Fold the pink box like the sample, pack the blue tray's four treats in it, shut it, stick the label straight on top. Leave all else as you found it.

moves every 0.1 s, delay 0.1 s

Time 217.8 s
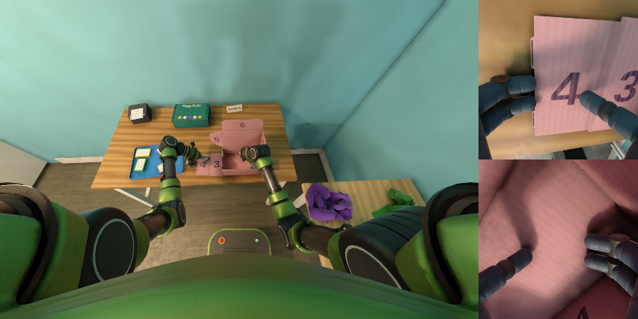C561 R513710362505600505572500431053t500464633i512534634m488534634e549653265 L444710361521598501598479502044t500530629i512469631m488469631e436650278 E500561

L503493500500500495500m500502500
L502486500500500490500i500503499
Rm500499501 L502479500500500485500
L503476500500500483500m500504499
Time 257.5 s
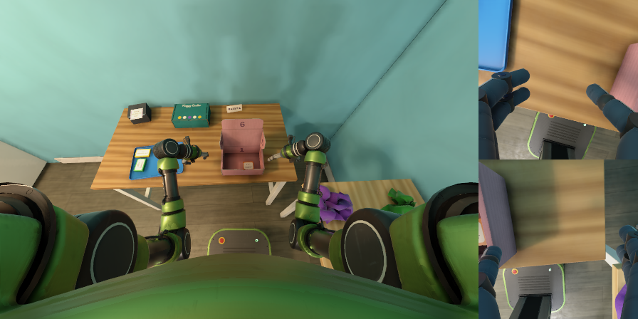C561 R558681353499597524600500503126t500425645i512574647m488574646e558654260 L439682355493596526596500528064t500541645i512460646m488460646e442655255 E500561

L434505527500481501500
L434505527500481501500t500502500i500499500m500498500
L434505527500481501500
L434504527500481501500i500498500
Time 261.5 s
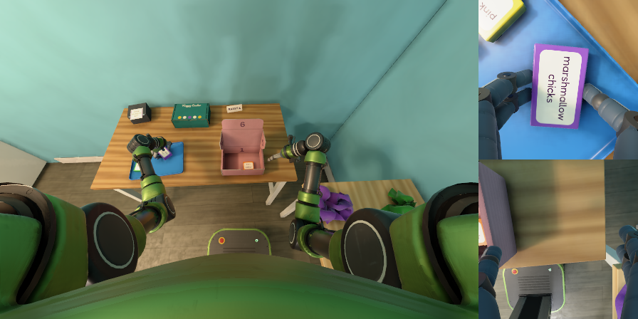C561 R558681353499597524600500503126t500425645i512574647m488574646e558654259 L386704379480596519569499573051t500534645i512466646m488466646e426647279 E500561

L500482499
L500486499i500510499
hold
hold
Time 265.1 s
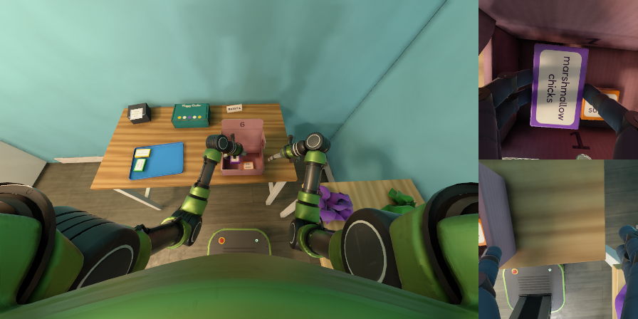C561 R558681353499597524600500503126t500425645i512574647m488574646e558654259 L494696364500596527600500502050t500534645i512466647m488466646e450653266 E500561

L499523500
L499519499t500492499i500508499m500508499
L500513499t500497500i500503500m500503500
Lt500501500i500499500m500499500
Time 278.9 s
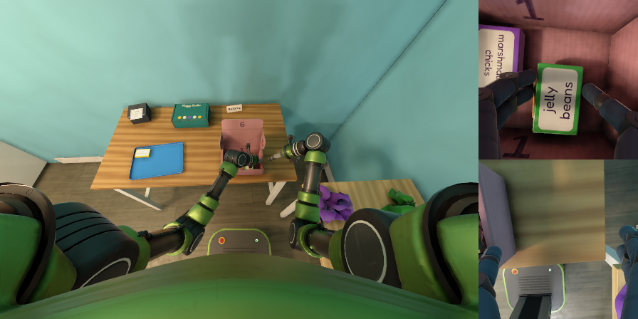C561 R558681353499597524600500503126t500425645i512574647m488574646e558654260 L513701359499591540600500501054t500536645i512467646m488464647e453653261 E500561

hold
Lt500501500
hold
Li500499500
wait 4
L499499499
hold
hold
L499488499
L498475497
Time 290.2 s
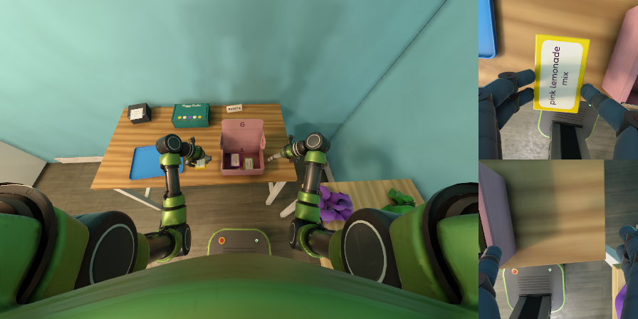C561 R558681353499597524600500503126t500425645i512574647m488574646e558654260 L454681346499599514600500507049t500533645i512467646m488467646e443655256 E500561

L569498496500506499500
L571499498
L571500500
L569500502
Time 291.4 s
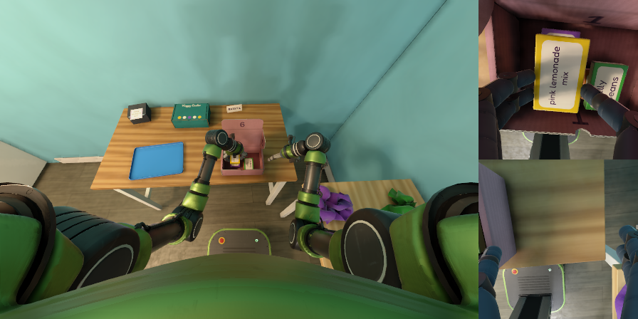C561 R558681353499597524600500503126t500425645i512574647m488574646e558654259 L494693359500599514600500502049t500533645i512467646m488467646e451652270 E500561

L499521499
L499518499t500492499i500508499m500508499
L499513499t500497500i500503500m500503500
Lt500501500i500499500m500499500
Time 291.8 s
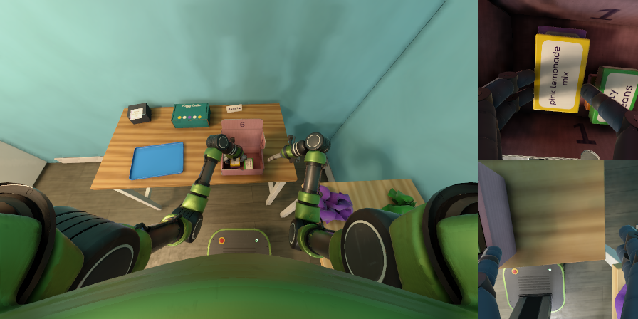C561 R558681353499597524600500503126t500425645i512574647m488574646e558654260 L494699360500599514600500502050t500534645i512467646m488467647e451652269 E500561

Lt500502500i500498500m500498500
Lt500503500i500497500m500497500
Lt500504500i500496500m500496500
hold
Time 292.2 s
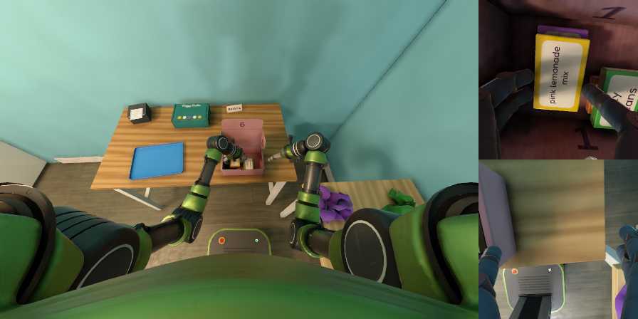C561 R558681353499597524600500503126t500425645i512574647m488574646e558654260 L494700360500599514600499502056t500537645i512464647m488464647e451652269 E500561

hold
hold
Lt500501500i500499500m500499500
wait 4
L499499499
hold
hold
R496491496505496495500t500503501i500498501m500497501 L499489498
R492483493510493490500t500508503i500494502m500494502 L499476496
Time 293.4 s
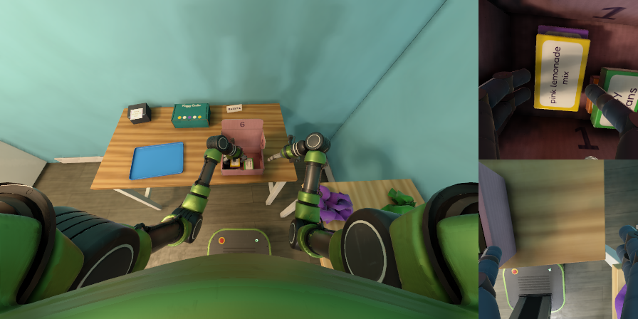C561 R558681353500597525600499503126t500425645i512574647m488574646e557654259 L493699360500599514600499502061t500540645i512461647m488461647e451652269 E500561

R488476490514490487500t500504501i500497501m500498501 L500460488
R486473488515489485500t500508503i500493502m500493502 L498451478i500501500m500501500
R486471488515488485500t500499498i500500499m500499499 L490456468500500499500
R486471489515487485500t500501498i500498498m500497499 L478467463500501497500
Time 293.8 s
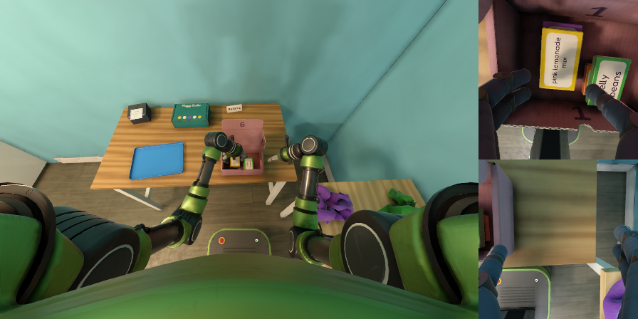C561 R555674350509592538598485512120t500432648i512569648m488569648e556655254 L493688356500599514600499502061t500540645i512461647m488461647e451652268 E500561

R484471490515487485500i500500498m500499498 L460481470500502494500t500496500i500503500m500503500
R481472491514486485500t500503499i500495499m500497499 L445489483501502492500i500503500m500503500
R478474493513485485500t500504500m500496500 L435494493501503490500t500497500i500502500m500502500
R475477495512484485500t500505500i500495500m500495500 L431496499502503489500t500494499i500505499m500505499
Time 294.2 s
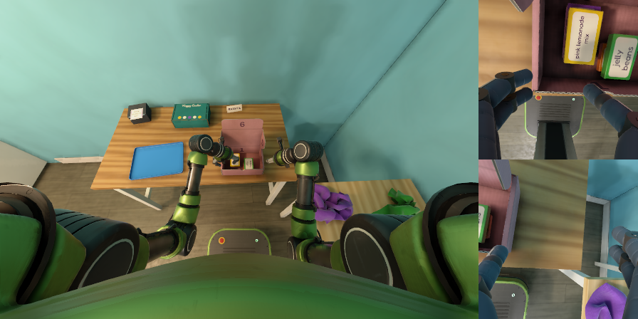C561 R550665348517582554591466522115t500433646i512566647m488566647e554655247 L481681348507599515600493500056t500537645i512464647m488464647e447654259 E500561

R473480497511483486500t500505500i500495500m500495500 L432494504502503487500t500500501i500501500m500501500
R472482499511483486500t500504500i500495500m500495500 L438489510502504486500t500496500i500504500m500504500
R470484500510483486500t500505500i500495500m500495500 L454481521502505483500t500498501
R470486501509483486500t500505500i500495500m500495500 L471474531503505480500t500498500i500502500m500502500
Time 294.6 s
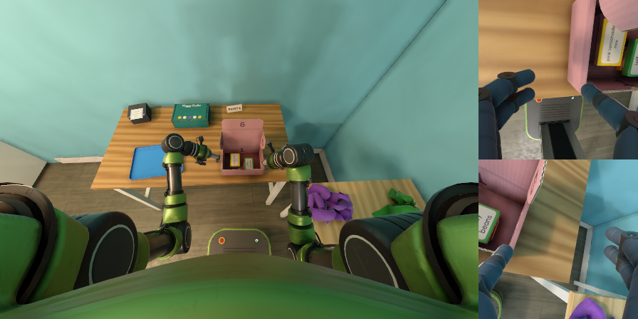C561 R540658348518571568578447534102t500440646i512559647m488559647e555655244 L459678351525595516597476495049t500533645i512467646m488467647e442654261 E500561

R469488503509483486500i500495500m500495500 L484469538504506478500t500494499i500505499m500505499
R469490504508483486500t500505500i500495500m500495500 L490466541504506477500t500495500i500505500m500505500
R468491505508483486500t500505500i500495500m500495500 L492465543504506477500
R468492505508484486500t500505500i500495500m500495500 L495466543503506477500t500496501i500504501m500504501
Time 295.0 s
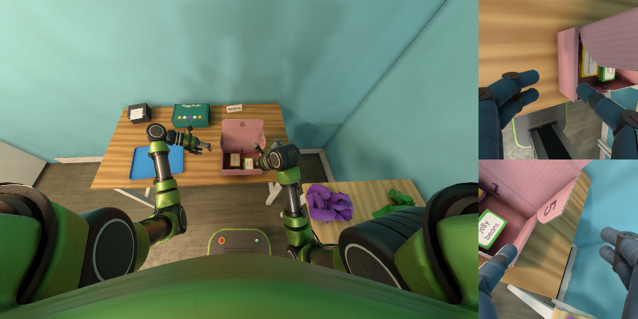C561 R530654350515561578561433541091t500445646i512553647m488553647e555655244 L455668363549586517587453487039t500528645i512472646m488472646e436650275 E500561

R467492505508484486500t500505500i500495500m500495500 L501468544500506477500t500499500i500500501m500500501
R467493505507484486500t500505500i500495500m500495500 L508472546497505477500t500496499i500503499m500503499
R468493506507484486500t500505500i500495500m500495500 L515476547493505478500t500497500i500503500m500504500
R468494506507485485500t500505500i500495500m500495500 L521479547491505478500t500497499i500503499m500503499
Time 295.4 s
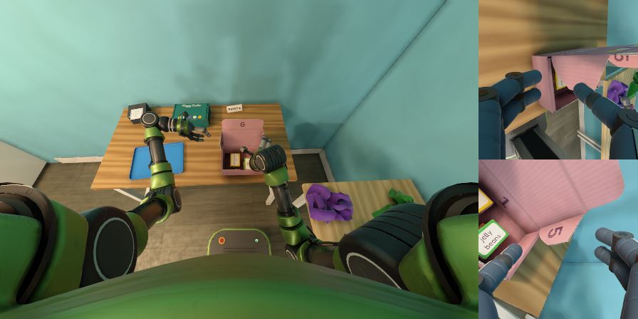C561 R520652352510553584542421544079t500451646i512548647m488548646e554655247 L457659378570571512572432484033t500525645i512475646m488475646e431642292 E500561

R468494506507486485500t500505500i500495500m500495500 L526481547490505479500t500494499i500505499m500505499
R468493506507486485500t500505500i500495500m500495500 L530482544489505480500t500500501i500500501m500501500
R468494506507486485500t500505500i500495500m500495500 L541486532490504483500t500497500i500503500m500503500
R469493506507486485500t500505500i500495500m500495500 L553491517491503486500t500501501i500501501m500501501
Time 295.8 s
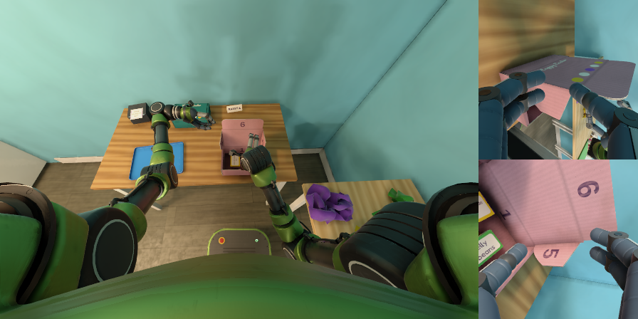C561 R509650354505545589521412543068t500457646i512542647m488542646e552655251 L467653392584554500554416489028t500522645i512477647m488478646e430629310 E500561

R469494506507487485500t500505500i500495500m500495500 L563496503492501489500t500497499i500503499m500502500
R470493507506488486500t500503500i500498500m500498500 L565499493493500492500t500501500i500501500m500500501
R478491512505491490500t500509499i500493500m500493500 L553500484495500495500
R487488518t500502500i500498500m500498500 L536499480497500497500
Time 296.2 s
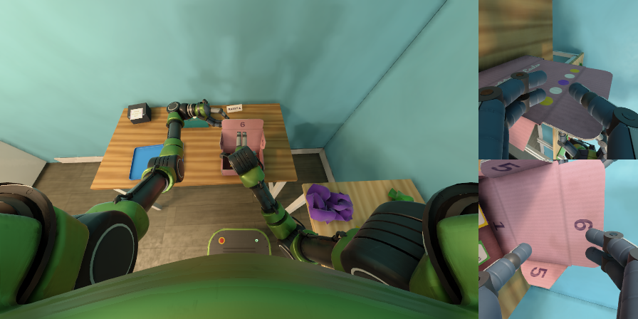C561 R500648357499538592502408539059t500462645i512538647m488538646e547654255 L486652391589545494545411495026t500521645i512479646m488478647e437630310 E500561

R494486523t500506499i500495499m500495499 L519499483
R498486523t500497500i500501500m500501500 L509499489m500500499
R500490517
R501494510
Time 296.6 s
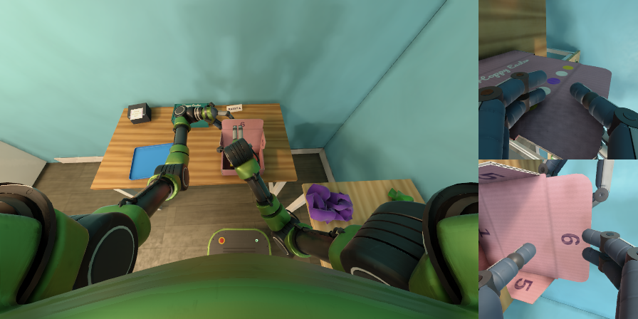C561 R498644364498537593499407537055t500464645i512535646m488536646e543653261 L491652388590544494544410497026t500522645i512479646m488479646e440634306 E500561

hold
hold
hold
hold
R499496511 L500500497500499500500
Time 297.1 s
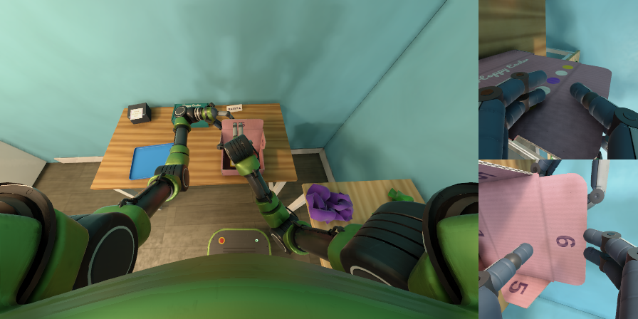C561 R498644365498537593499407537057t500462645i512536647m488536646e543653262 L491652387590544494544410497026t500522645i512479646m488478646e440634306 E500561

R499493523 L501500495
R499493530
R499496530
R499498527
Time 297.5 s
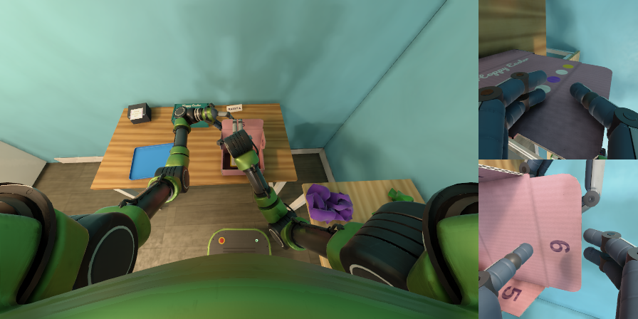C561 R498642372498537593499407537057t500462645i512536647m488536646e540651268 L491652387590544494544410497026t500522645i512479646m488478646e440635304 E500561

R500500524
R501506517
R501513508 L500499498
R501517501505500500500
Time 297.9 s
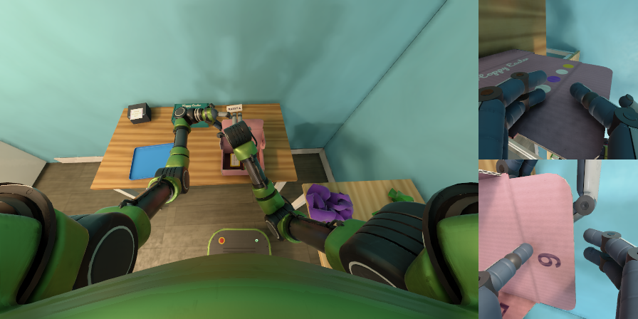C561 R498642379498537593499407537057t500462645i512536647m488536646e538650271 L491652386590544494544410497026t500522645i512479646m488478646e440635304 E500561

R501519495511500500500
R501515492517500500500
R501511490522500501500
R501507490524500501500
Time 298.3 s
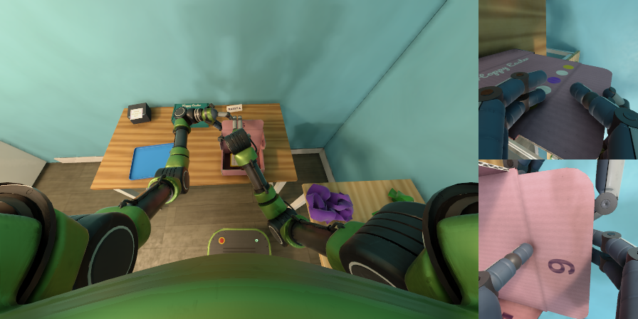C561 R498648379498526596499404526058t500462645i512537647m488537647e543653263 L491652386590544494544410497026t500522645i512479646m488478646e440635304 E500561

R501507490526500501500
R501509491526500501500t500501501i500499500m500499500
R501510491527500500500t500504500i500496500m500496500
R501512491527499500500t500506499i500494499m500494499
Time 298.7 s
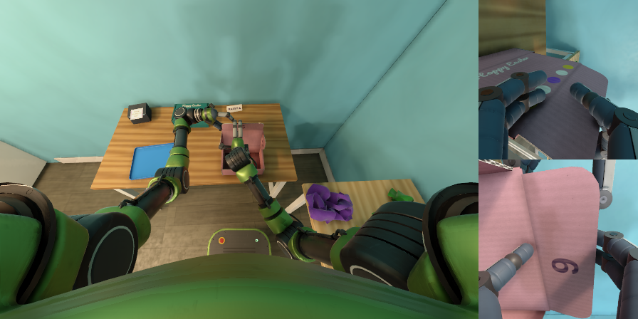C561 R498650377499500600500400500058t500464645i512540647m488540647e550655253 L491652386590544494544410497026t500522645i512479646m488478646e440635304 E500561

R500514491527499500500t500505499
R500517491527499501500t500503500
R500521491526499501500t500500501i500495500m500495500
R500528491523499500500t500497501i500496500m500496500
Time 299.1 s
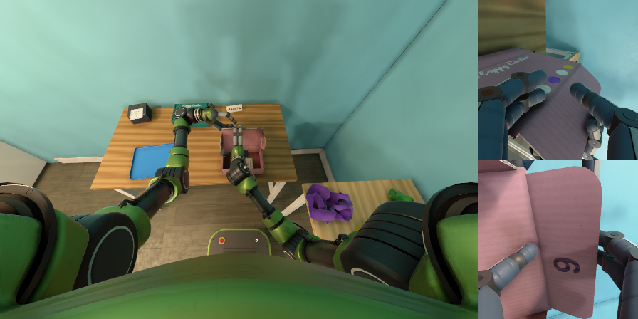C561 R498652374499471596500404471054t500469644i512540647m488540646e553655248 L491652387590544494544410497026t500522645i512479646m488478646e440635305 E500561

R500532491517499500500
R499530490504499500500t500497500i500497500m500497500
R500525489491499500500t500496500i500496500m500496500
R500519489482500500500
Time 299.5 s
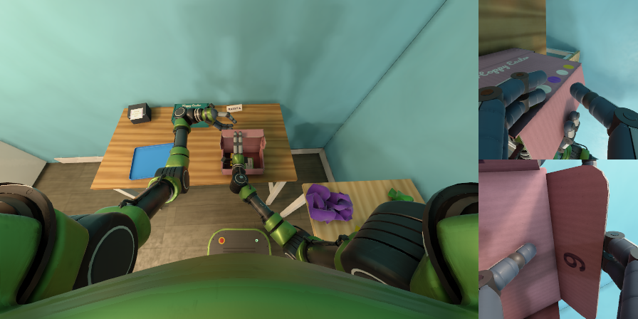C561 R498661371498457590501410457057t500465645i512540647m488540646e554655247 L491652386590544494544410497026t500522645i512479646m488478646e440635304 E500561

R501516490477500500500i500495500m500495500
R500515491474500499500i500494500m500494500
R500515493473500499500i500493500m500493500
R500515495473500499500m500493500
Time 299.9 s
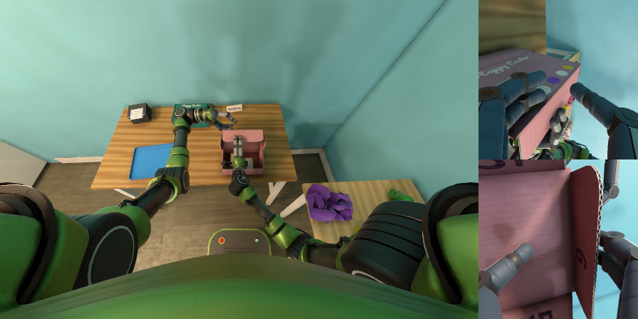C561 R498666369499479598500402479059t500463645i512539647m488539647e556655245 L491652386590544494544410497026t500522645i512479646m488478646e440635304 E500561

R500516498473500500500i500493499
R499517502473499500500m500494499
R499517506474499500500i500493499m500494499
R499513505480499500500m500494499
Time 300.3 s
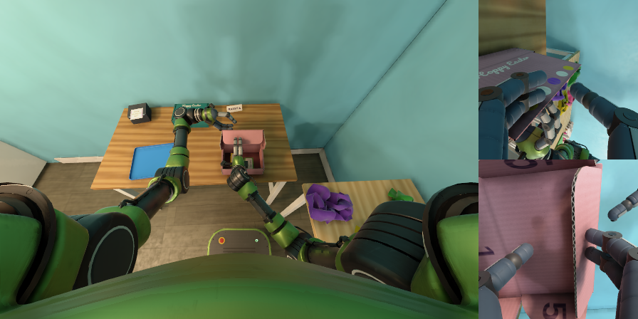C561 R498672369498507600500400507057t500463645i512537647m488537647e553655248 L491652387590544494544410497026t500522645i512479646m488478646e440635304 E500561

Rm500494499
R500504501
Rm500496500
Ri500498500 Lm500500501
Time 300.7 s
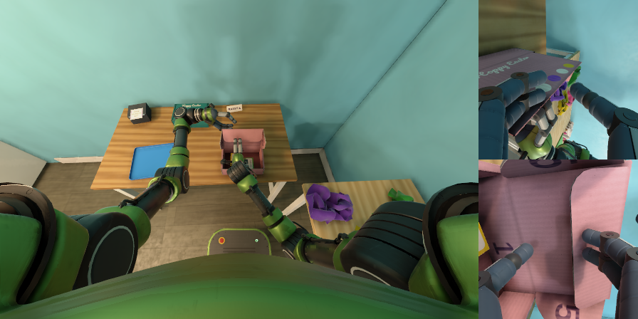C561 R498674369498520598500402520054t500463645i512534646m488534646e552655250 L491652386590544494544410497026t500522645i512479646m488479646e440635304 E500561

Rm500498500
Ri500499500m500499500
Ri500500501 L501500499499500500500
R501495497t500502500i500498500m500498500
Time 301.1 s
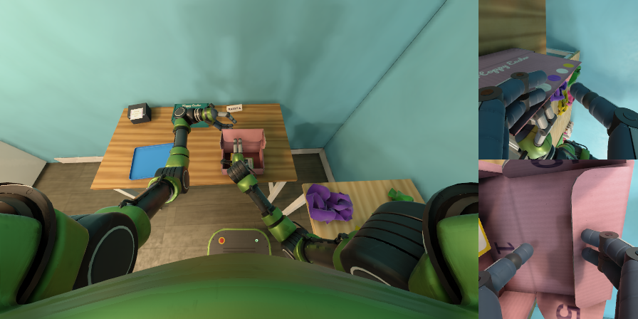C561 R498675370498520598500402520054t500463645i512534646m488534646e552655250 L491652386590544494544410497026t500522645i512479646m488479647e440635304 E500561

R501487490t500506500i500496500m500496500
R501479485t500512498i500491498m500492499
R501475483t500519495i500486497m500486497
R501474484t500516496i500487497m500487497
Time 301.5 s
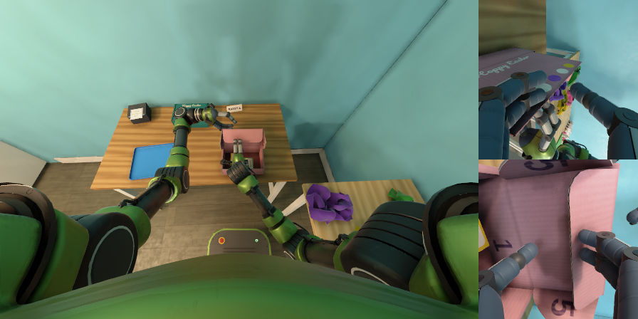C561 R498670366498521598500402521036t500474643i512527645m488527645e553655248 L491652386590544494544410498026t500522645i512479646m488479647e440635304 E500561

R501474485t500506499i500494499m500493499
R502471483499501502500t500494502i500502501m500503501
R504466476498502506500t500491504i500507503m500506503
R508465472495503511500i500506503m500506503 L497499501499499503500t500502500i500498500m500498499
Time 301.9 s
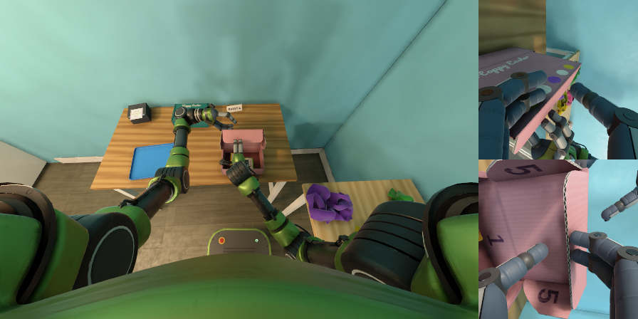C561 R498661361498522598502402522030t500476644i512523645m488524645e554655247 L491652386590544494544410498026t500522645i512479646m488479647e440635304 E500561

R512469474492504515500i500503501m500502501 L492499503497499508500
R516477480489504517500m500501500 L486499504495498514500t500505500i500495500m500496499
R517485488487504519500 L482499503494498518500m500496500
R518491493486504519500t500499500i500501500m500501500 L480499501493497520500t500505500i500495500m500495500
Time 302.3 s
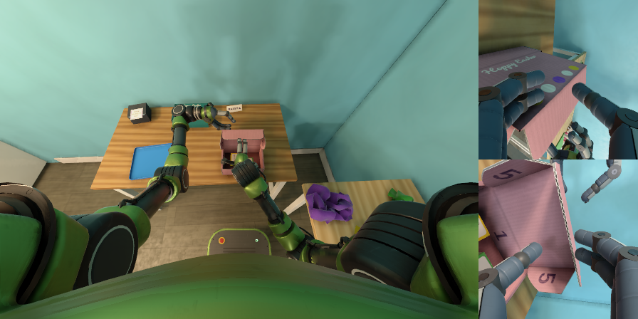C561 R503653354497532595520407532036t500473645i512526646m488526647e556655245 L487653388584554493554416502034t500526645i512475646m488475646e439634305 E500561

R518494496486504519500 L480499499492497521500
R518495497485504519500t500498500m500501500 L481499497492497521500t500505500i500495500m500495500
R518495498485504519500t500499500i500501500 L481499497492497521500
R518495498485504520500t500499500i500502500m500502500 L482500497492496520500t500505500i500495500m500494500
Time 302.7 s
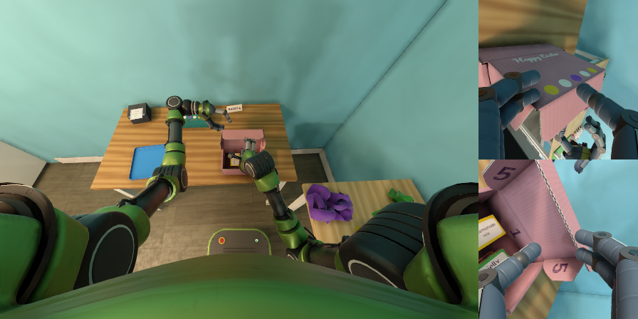C561 R508652353493546589540420544039t500471645i512527646m488527647e555655245 L481653387570571490571431511044t500531645i512470646m488470646e438634305 E500561

R518496499485505520500t500499500 L485501496492494519500i500496500
R518496499486505519500 L489502495492491518500t500505500i500495500m500494500
R517495500486506519500t500499500 L494502493492488516500i500496500
R516496501487507519500t500498500i500501500m500501500 L498503491493485515500t500505500i500495500m500495500
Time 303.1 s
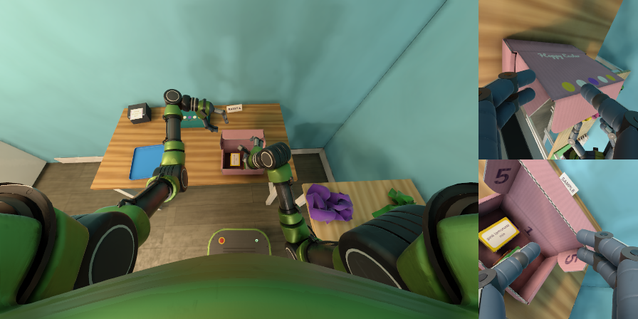C561 R514651352487557581558438553041t500471645i512529646m488529647e554655248 L476654386556582489582448523054t500536645i512465646m488465646e439635304 E500561

R515496503487508519500t500499500 L500504490493483514500i500496500
R514497505488509520500t500499500i500501500m500501500 L502504490493482513500t500505500i500495500m500496500
R513498506488510520500t500499500i500501500m500501500 L503505490492481512500
R512498507489510519500i500501500m500501500 L504505489492481511500t500503500i500497500m500497500
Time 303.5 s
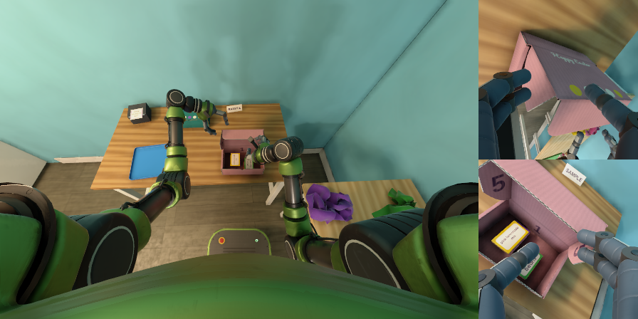C561 R518650354481565574574460554043t500469645i512529646m488529647e554655251 L476656383545589491583463543063t500541645i512461646m488461646e441639299 E500561

R511498508489511519500t500499500i500501500m500501500 L504506488492481511500
R511498508489511519500t500499500i500501500m500501500 L503506488491481510500t500501500
R510498508489512519500i500501500m500501500 L503506487490481509500i500499500
R510499508489512519500t500499500i500502500m500501500 L502505489492484507500
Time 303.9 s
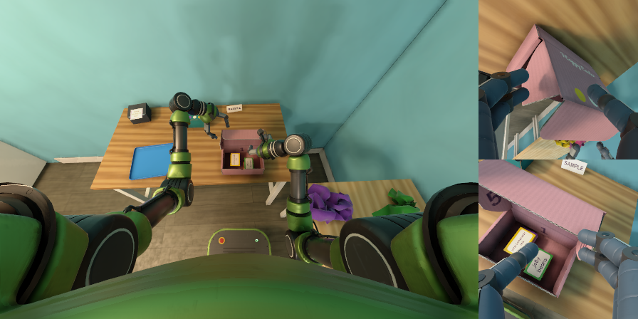C561 R521650356475569568586484548045t500468645i512530646m488530647e554655254 L477658380536593490575477562066t500542645i512459646m488459646e444642294 E500561

R511498508489512519500t500499500i500501500m500501500 L502503492495490505500
R511498508489511519500t500499500i500501500m500502500 L501500496
R511498508489511519500t500499500i500501500 L500500498499498501500
R511499508489511519500t500499500 L500499499
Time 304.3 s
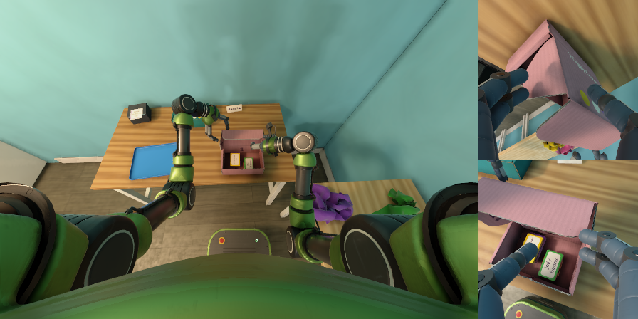C561 R524650359469571563593508537047t500467645i512531646m488532647e555655256 L477659378533594489570483569066t500542645i512459646m488459646e445643292 E500561

R511499508489512519500t500499500i500501500
R511499507489512518500t500499500i500501500m500501500
R511498507489512518500t500499500i500501500
R510498508490512519500t500498500i500502500m500501500
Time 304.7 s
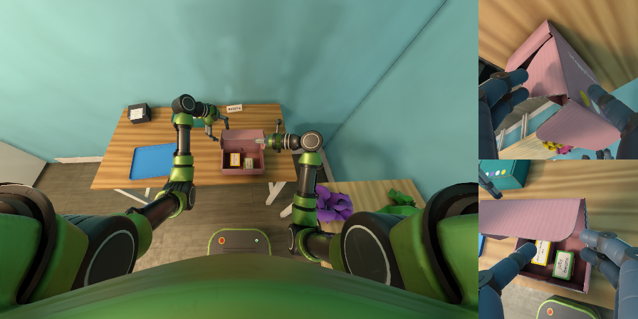C561 R527650362462572558592531523049t500467645i512532646m488533647e556654257 L477659378533594489570483570066t500542645i512459646m488459646e445643292 E500561

R510498508490512519500t500499500i500501500
R510499509489512519500t500499500i500501500m500501500
R511499509489512519500t500499500i500501500
R509501513490511517500m500501500
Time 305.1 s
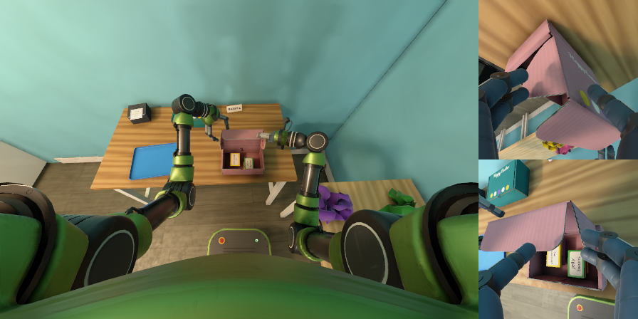C561 R531649365455570555586551506051t500465645i512533646m488533647e557654257 L477659378533594489570483570066t500542645i512459646m488459646e445643292 E500561

R506505520492509515500
R502506521494507511500
hold
R500502507
